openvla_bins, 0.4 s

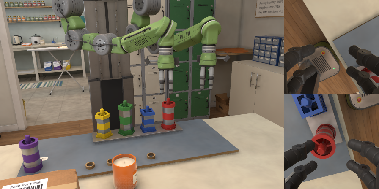R 103 -23 1035, 3 96 29, 6 -29 95, 48, tips 18 -32 146, 18 32 147, -18 32 146, -18 -32 146. L 297 -45 1104, 3 95 30, -31 29 -90, 49, tips 19 32 147, 18 -33 147, -18 -32 147, -18 33 147. Base. Camera 1335, -3 -95 -30

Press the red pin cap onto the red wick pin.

74 118 175 128 128 128 97 128 128 128 128 128 128 128 128 128 128 128 128 128 128 128 128 128 128 100 128 128 128 128 128 128 128 128 128 128 128 128 128 128 128
